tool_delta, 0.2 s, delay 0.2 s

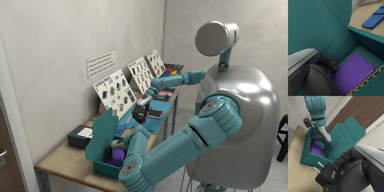R -7 557 986, -16 98 -14, -74 -21 -64, 37, tips 16 21 124, 21 73 125, 5 73 125. L -117 679 786, -11 99 4, 94 12 -32, 63, tips 15 -8 125, 21 -86 126, 4 -88 125. Base. Camera 702, 1 39 92, 100 -3 0

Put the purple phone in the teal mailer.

R500500500500500500485t502525493i499483496m499492498 L500500497500500500501t500501500i500499500m500499500 B500500500
